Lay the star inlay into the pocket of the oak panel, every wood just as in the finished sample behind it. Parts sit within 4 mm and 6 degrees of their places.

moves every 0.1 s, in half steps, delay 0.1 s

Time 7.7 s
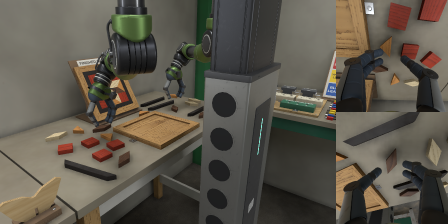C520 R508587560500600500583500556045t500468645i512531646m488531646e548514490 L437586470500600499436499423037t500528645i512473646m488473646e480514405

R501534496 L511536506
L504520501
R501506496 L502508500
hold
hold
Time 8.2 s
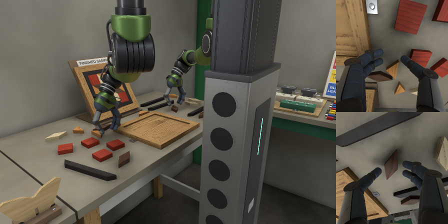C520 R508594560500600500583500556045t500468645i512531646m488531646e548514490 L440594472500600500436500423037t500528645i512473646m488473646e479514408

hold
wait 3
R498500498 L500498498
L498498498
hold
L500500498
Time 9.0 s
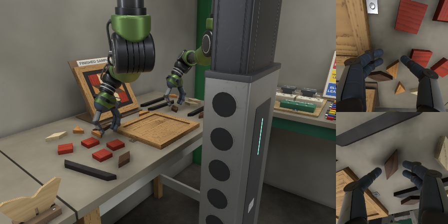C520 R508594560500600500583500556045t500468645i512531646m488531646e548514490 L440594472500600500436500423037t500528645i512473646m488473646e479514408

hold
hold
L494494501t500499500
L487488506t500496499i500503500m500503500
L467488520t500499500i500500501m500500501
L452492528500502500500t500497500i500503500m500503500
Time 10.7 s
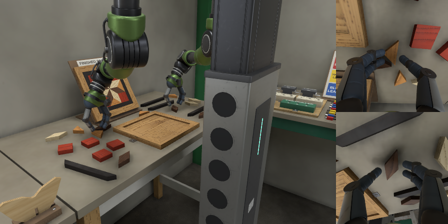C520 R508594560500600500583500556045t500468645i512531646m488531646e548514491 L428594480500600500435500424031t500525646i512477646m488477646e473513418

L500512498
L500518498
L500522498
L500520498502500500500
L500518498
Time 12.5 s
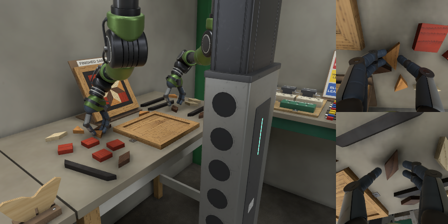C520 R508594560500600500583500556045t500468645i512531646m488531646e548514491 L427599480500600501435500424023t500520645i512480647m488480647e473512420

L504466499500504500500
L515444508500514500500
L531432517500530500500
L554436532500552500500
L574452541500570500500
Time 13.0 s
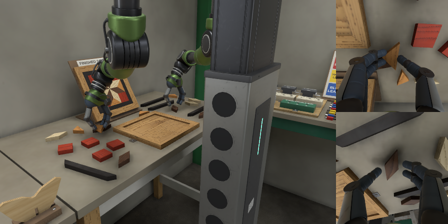C520 R508594560500600500583500556045t500468645i512531646m488531646e548514491 L429592481500600501430500428022t500520645i512480647m488480647e474513417

L587470550500584500500
L592484552500588500500
L594492553500590500500
L594498553500590500500
L594500551500590500500
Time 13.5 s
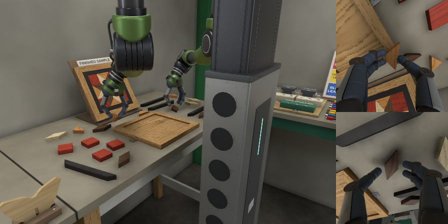C520 R508594560500600500583500556045t500468645i512531646m488531646e548514491 L446586491500600500403500477022t500520645i512480647m488480647e479514412

L592500552502588500500
L587502550502586498500
L583508549502580498500
L572516541502570498500
L558522533502556500500
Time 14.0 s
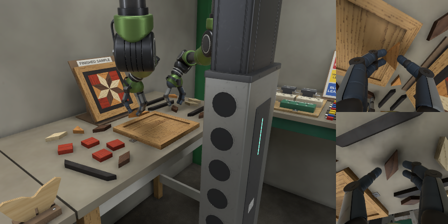C520 R508594560500600500583500556045t500468645i512531646m488531646e548514491 L465586502500600499408500539022t500520645i512480647m488480647e481514411

L538524520502536500500
L520522511
L508516501
L502508498500502498500
hold
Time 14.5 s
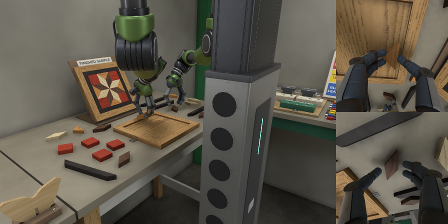C520 R508594560500600500583500556045t500468645i512531646m488531646e548514491 L473591507499600500421500561022t500520645i512480647m488480647e481514413

hold
hold
R499504496 L498502500499502496500
R499512494 L498506500497502494500
R499520494 L498512500497502494500
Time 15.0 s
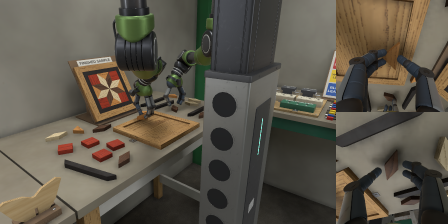C520 R508595560500600500583500556045t500468645i512531646m488531646e548514491 L473591507501600499421501562022t500520645i512480647m488480647e481514413

R499522496 L500518498
R500520498 L500520498
R500516498 L502520498
L502516498
L502512498
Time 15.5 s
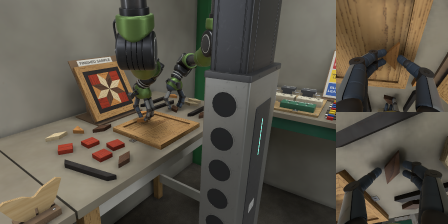C520 R508599559500600500583500556045t500468645i512531646m488531646e547514492 L472595507503600498422504562022t500520645i512480647m488480647e481513415

L500508498
hold
Lt500496499i500505498
hold
hold
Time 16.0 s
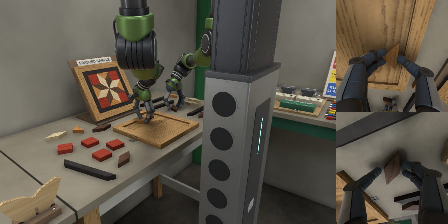C520 R508599559500600500583500556045t500468645i512531646m488531646e547514492 L472597507503600498422504562022t500520645i512480647m488480647e481513415

R502500498t500508500i500492500m500492500 Lt500498500i500502500m500502500
R502502498t500512500i500489500m500489500 Lt500499500i500500501m500499500
Rt500512500i500489500m500489500 Lt500501500i500498500m500498500
R500500498t500502500i500499500m500499500 Lt500503500i500497500m500497500
Rt500503498i500498499m500498499 L501486496t500504500i500496500m500497500
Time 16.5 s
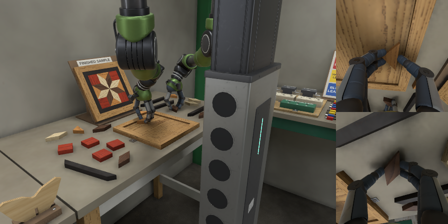C520 R508600559500600500583500556031t500476646i512524647m488524647e547514492 L472597507503600498422504562024t500520646i512479647m488479647e481513415

L499470492500496500500i500497500
Rt500506498i500495499m500495499 L492456475500486500500t500502500
R500496498i500495499 L482452450500470500500
R499484496 L468460418500452502500t500501500
R499468494 L458472391500436502500
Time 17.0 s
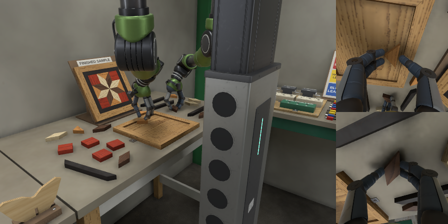C520 R508600560500600500583500556031t500476645i512524646m488524646e547514492 L471591504503600498418504557031t500524646i512476647m488476647e481514411

R495448485500498500500 L451486376500426502500
R489434471500496500500 L450494372500422502500
R474436443500490500500 L450498370498422502500
R460446419500486500500 L450500370498422502500
R451464399500484498500 L448500371498422502500
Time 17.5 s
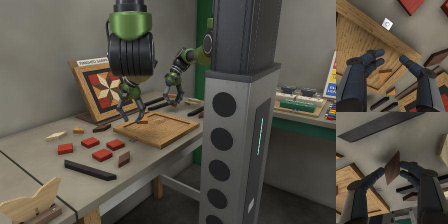C520 R506590556500600500582500557031t500476645i512524646m488524647e549514487 L462587481503600501401503511032t500525646i512476647m488476647e481514394

R445480389500482500500 L449500373498422502500
R444492384500480500500 L450500372496422503500
R444498384500480502500 L450500372496422503500
R444498384500480500500 L453506378496426503500
R445500386498480502500 L457512386498430502500
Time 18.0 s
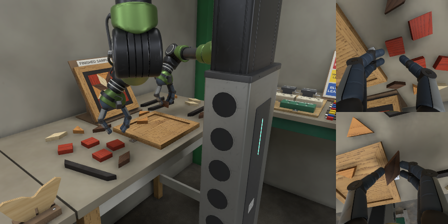C520 R494586534501600501574499568031t500476645i512524646m488524647e557513477 L451587454502600501410502456032t500525646i512476647m488476647e486511380

R447504389498480502500 L464522407498444502500
R450510397498482502500 L474530429498456502500
R457518414498486502500 L485532458
R467524433498490500500 L492528479498488500500
R479526459 L497518494498496500500
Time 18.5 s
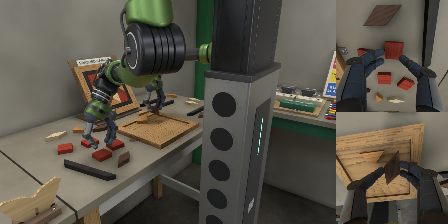C520 R484587512501600501564499577031t500476645i512524646m488524647e565512479 L444592436501600501434501425032t500525646i512476647m488476647e495510377

R489524480
R497516492498498502500
hold
hold
hold
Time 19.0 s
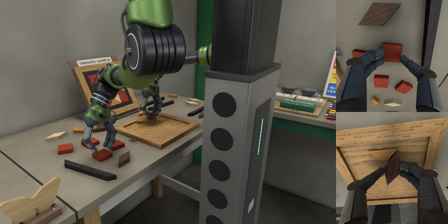C520 R481591506500600500562500579031t500476645i512524646m488524647e565512481 L443594435500600500435500424032t500525646i512476647m488476647e494510378

hold
hold
hold
R502500502
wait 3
R500502498501500496500 L500502498t500504500i500497500m500496500
R500508498503502493500 L500506498t500511500i500489500m500489500
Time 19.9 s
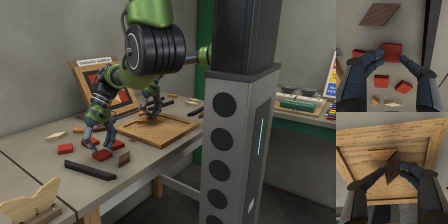C520 R481591507500600500561500579031t500476645i512524646m488524647e565512481 L443594435500600500435500424032t500525646i512476647m488476647e494510378

R500514498 L500510498
R500518500 L500510500
R500518500 L500516500
R500518500 L500520500500500502500
R500516498 L500522498
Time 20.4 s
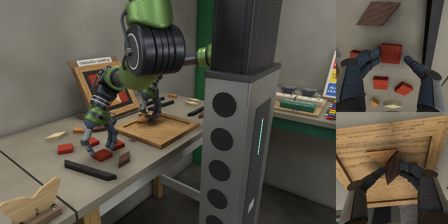C520 R481594506503600501562497578031t500476645i512524646m488524647e564513482 L443596435501600500435500424053t500535646i512465647m488466647e494510378

R500514498 L500516500
L500510500
R502504500
hold
hold
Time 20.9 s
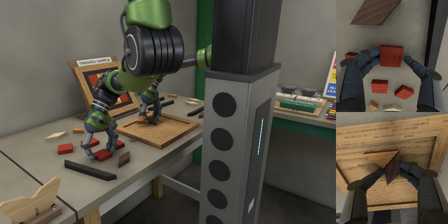C520 R481597506503600501562497578031t500476645i512524646m488524647e563513483 L443599435500600500435500424053t500536646i512465647m488465647e494510379

Rt500504500i500495499m500494499
hold
Rt500502500i500497500m500497500 Lt500495500i500505500m500505500
Rt500501499i500501500m500501500 L502500500
R502502500t500499499i500502500m500502500 L502502500t500495500i500505500m500506500
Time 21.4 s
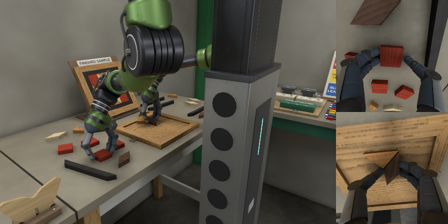C520 R481597506503600501562497578032t500475646i512524647m488524647e563513483 L443599435500600500435500424050t500534646i512467647m488467647e494510379

Rt500498500i500504500m500504500 Lt500499500i500501500m500502500
R500492500t500497500 Lt500496499i500503499m500503499
R500476502 Lt500495499m500503499
R505460515500506500500m500502500 Lt500494499i500504499m500504499
R510452539500518500500t500499500
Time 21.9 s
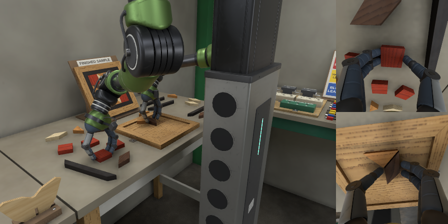C520 R481595507503600501562497578038t500472645i512527647m488527647e563513482 L443600435500600500435500424046t500532646i512469647m488469647e494510379

R518456572500534500500t500499500 L500490500
R525468603500548500500 L502474500
R531482625500558500500 L505454507502496500500
R533492636500564500500 L512436522502488500500
R535496640500566500500 L524432549508472497500
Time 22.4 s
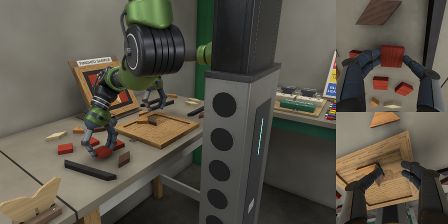C520 R485588524503600500582498558040t500471645i512528647m488529647e562513479 L443595436500600500436500423046t500532646i512469646m488469647e494510378

R536500642502566500500 L541442578514454489500
R536500642502566502500 L556460604524440486500
R536500642502566500500 L562478619532432485500
R536500642502566500500 L565490625532428487500
R534498642502566500500 L567498625529428491500
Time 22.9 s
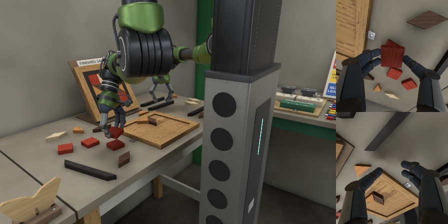C520 R492588553501600498599499514040t500471645i512528647m488529647e552514483 L453586454503599515467516407046t500532646i512469646m488469647e489512383

R533500640504566499500 L570498626521426494500
R533498640504566499500 L570500628513426496500
R535500640504566499500 L570500630506426497500
R535498640502566500500 L570500630502426498500
R535498640502566500500 L570498630495426497500
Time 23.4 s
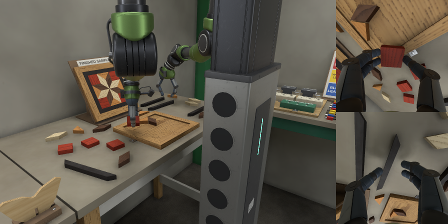C520 R499588583501600498595499468040t500471645i512528647m488529647e545514497 L466586481494596527518527406046t500532646i512469646m488469647e482514396

R533498640504566499500 L570498630491426493500
R533500636504564499500 L568500629484428487500
R530504631504562499500 L563504623476432480500
R527514613504554501500 L555508611474440476500
R521526588504542499500 L543516590478450477500
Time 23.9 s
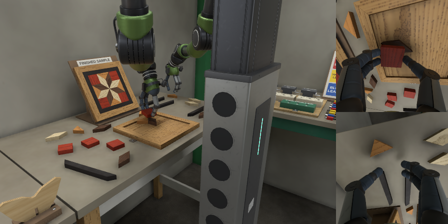C520 R506589611500600499570499429040t500471645i512528647m488529647e540510517 L480586507490599511564515424046t500532646i512469646m488469647e479511426

R513532557502528500500 L529522562483464481500
R507528529502516500500 L515524532490478487500
R504518510 L506518511
L502510500499496496500
hold
